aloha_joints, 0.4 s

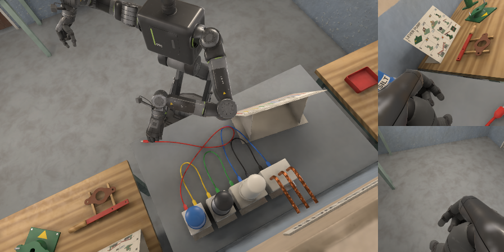R joints 128 108 -85 134 -96 105 -74, 278 -442 1209, 42 39 -82, 31 -91 -28, 16, tips 15 25 124, 15 69 126, 7 44 74, -10 40 66, -22 39 60. L joints 60 37 -68 117 28 -93 79, 478 123 999, 10 -3 -99, -98 -19 -9, 16, tips 15 -25 124, 15 -69 126, 6 -44 74, -10 -40 66, -22 -39 60. Torso joints 371. Base. Camera 762 541 2089, -34 -24 -91, -45 89 -6
[1.047, 0.646, -1.188, 2.048, 0.487, -1.625, 1.377, 0.17, 0.015, -0.025, 0.124, 0.015, -0.069, 0.126, 0.006, -0.044, 0.074, -0.010, -0.040, 0.066, -0.022, -0.039, 0.060, 2.236, 1.880, -1.479, 2.347, -1.682, 1.834, -1.285, 0.17, 0.015, 0.025, 0.124, 0.015, 0.069, 0.126, 0.007, 0.044, 0.074, -0.010, 0.040, 0.066, -0.022, 0.039, 0.060, 0.371, 0.000, 0.000, 0.000]

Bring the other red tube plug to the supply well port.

[0.709, 0.474, -0.901, 2.028, 0.312, -1.482, 1.284, 0.17, 0.015, -0.025, 0.124, 0.015, -0.068, 0.125, 0.006, -0.044, 0.074, -0.010, -0.040, 0.066, -0.022, -0.039, 0.060, 2.237, 1.878, -1.478, 2.348, -1.681, 1.835, -1.283, 0.17, 0.015, 0.025, 0.125, 0.015, 0.069, 0.126, 0.007, 0.044, 0.075, -0.010, 0.040, 0.066, -0.021, 0.039, 0.060, 0.370, 0.000, 0.000, 0.000]
